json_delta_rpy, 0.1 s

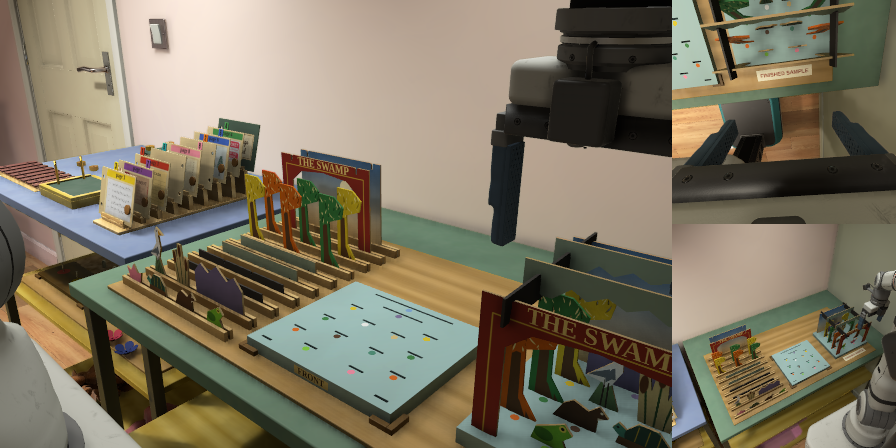R 393 -287 262, 0 0 -100, 0 -100 0, 110. Base. Camera 21 -421 411, 67 66 -34, 70 -71 -1

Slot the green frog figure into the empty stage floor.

{"arm": {"position": {"x": -5.3, "y": -0.7, "z": -3.8}, "rotation": {"roll": -0.2, "pitch": -2.0, "yaw": 0.0}}}
